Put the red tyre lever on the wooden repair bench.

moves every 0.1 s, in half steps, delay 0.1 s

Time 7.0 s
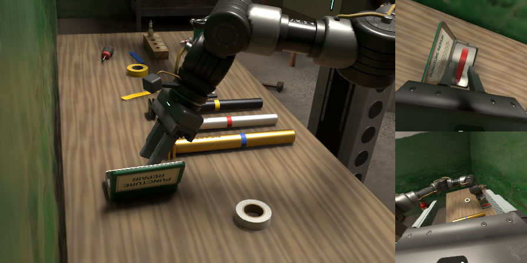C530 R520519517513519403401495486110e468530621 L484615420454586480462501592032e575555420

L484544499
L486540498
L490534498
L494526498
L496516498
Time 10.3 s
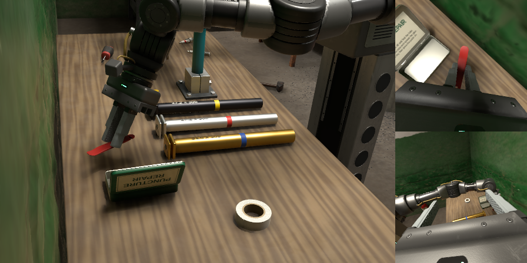C530 R520519517513519403401495486110e468530621 L464617437467587462426501567018e546553450

L498540504500494502500
L502526498
L502514500
L500506500
hold
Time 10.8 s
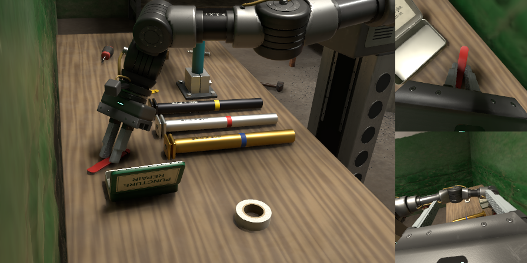C530 R520519517513519403401495485110e468530621 L462627438470586460421501561018e543558456

hold
hold
L500500500500500500516
hold
hold
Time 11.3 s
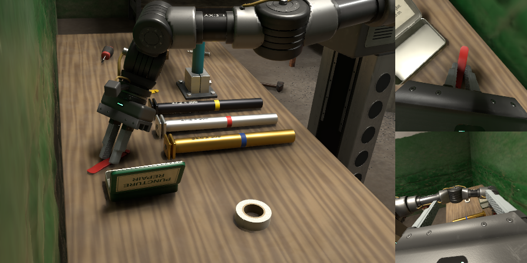C530 R520519517513519403401495486110e468530621 L462627438470586460421501561018e543558456

hold
hold
hold
L500496502
L502480502
L504456506500500500508
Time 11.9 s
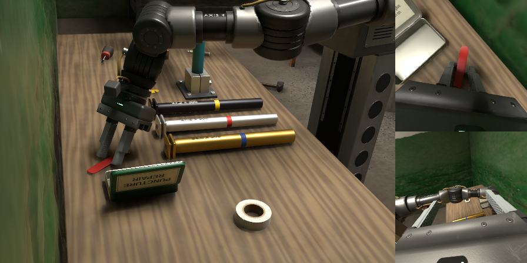C530 R520519517513519403401495486110e468530621 L462627438470586460421501561034e543558456

L512426514
L519402525500500500526e502442490
L523396533e500412492
L527400539e502386498
L523436527e506410500
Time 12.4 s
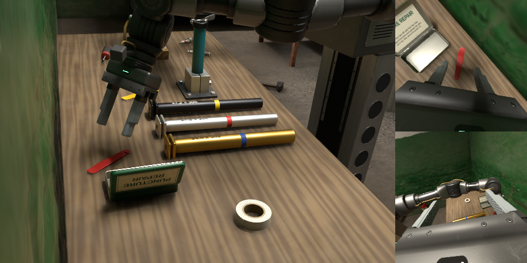C530 R520519517513519403401495485110e468530621 L465609443469586460421500561060e543546453

L514472510
hold
hold
hold
hold
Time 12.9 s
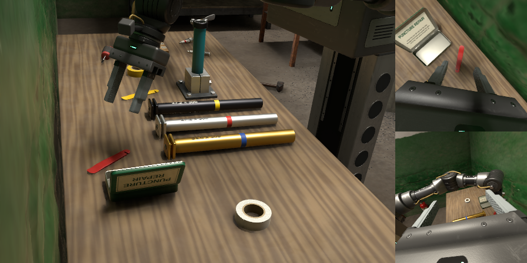C530 R520519517513519403401495486110e468530621 L468600446470586460421501561060e544535453

hold
hold
hold
hold
hold
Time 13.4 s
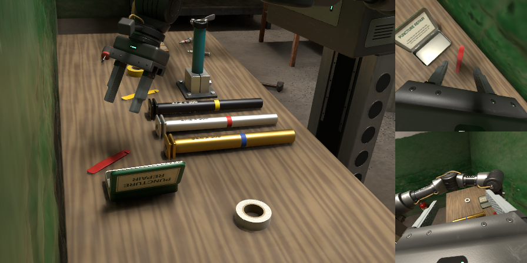C530 R520519517513519403401495486110e469530621 L468600446470586460421501561060e544535453

hold
hold
hold
hold
hold
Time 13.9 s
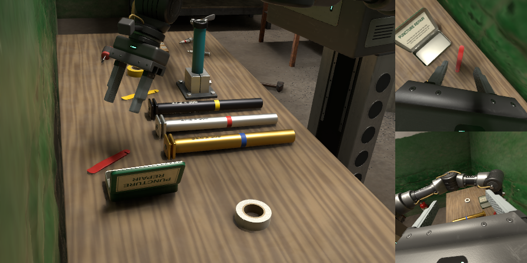C530 R520519517513519403401495486110e469530621 L468600447470586460421501561060e544535453

hold
hold
hold
hold
hold
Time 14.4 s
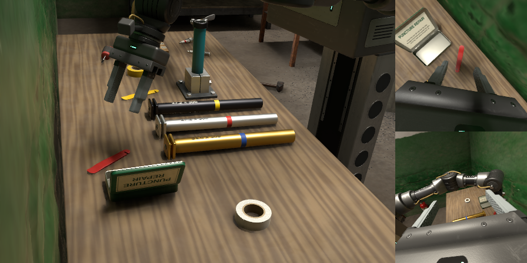C530 R520519517513519403401495486110e469530621 L468600447470586460421501561060e544535453

done
